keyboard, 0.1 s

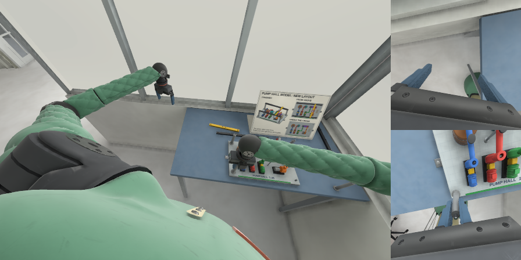R 214 651 273, -1 100 0, 99 1 -13, 15. L -206 584 733, 0 100 0, 86 0 -50, 110. Base. Camera 754, 0 78 62, 100 0 0

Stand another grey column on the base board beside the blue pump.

R> f2 x8
